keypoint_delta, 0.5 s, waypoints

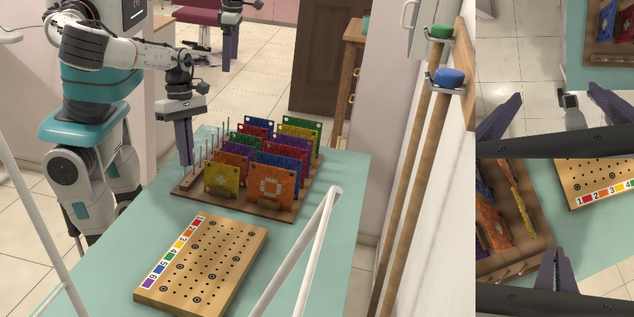R -95 668 1197, 13 97 -22, -76 -5 -65, 5. L 5 554 1679, 0 100 0, -17 0 -99, 128. Base. Camera 775, 3 48 88, 100 -6 0

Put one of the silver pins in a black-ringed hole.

R559504365504499500511501506 L500500500 B500500500
